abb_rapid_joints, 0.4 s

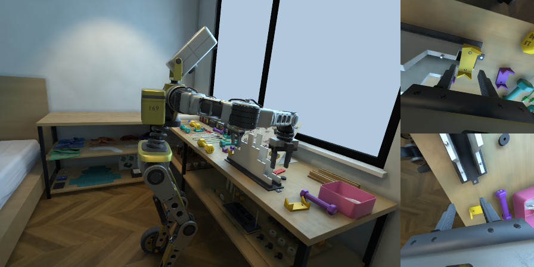R joints 87 67 -92 94 -92 85 -62, 450 -379 142, 0 0 -100, 100 -3 0, 57. L joints 78 14 -87 95 -109 91 -92, 432 0 117, 13 2 -99, -14 99 0, 52. Torso joints 410. Base. Camera -135 -1045 471, 29 92 -25, 96 -28 8
T_ROB_R: MoveAbsJ [86.9,67.1,-92.1,93.6,-91.7,85.0,-61.5], vmax, fine, tool0;
T_ROB_R: g_MoveTo 56.7;
T_ROB_L: MoveAbsJ [77.8,14.4,-87.0,95.1,-109.3,90.8,-91.6], vmax, fine, tool0;
T_ROB_L: g_MoveTo 51.8;
Set_torso [410.2];
Set_base [0.0,0.0,0.0];

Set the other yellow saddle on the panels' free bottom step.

T_ROB_R: MoveAbsJ [84.8,67.1,-91.8,89.1,-92.0,83.3,-48.8], vmax, fine, tool0;
T_ROB_R: g_MoveTo 59.7;
